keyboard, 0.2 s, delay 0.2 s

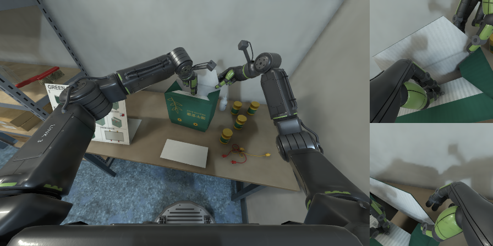R 162 347 542, -67 74 0, 17 15 97, 31, tips 15 24 124, 24 70 126, 6 70 125, -10 40 67, -21 39 60. L 44 374 513, 12 99 -2, -19 0 -98, 0, tips 16 -42 124, 24 -50 125, 6 -49 124, -10 -42 58, -22 -41 53. Base. Head 0 50. Camera 1393, 0 77 64, 100 0 0

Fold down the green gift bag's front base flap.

L> a2 r29 s10 i3 thumb 0 1 0 index 0 -1 0 middle 0 -1 1 ring 0 1 2
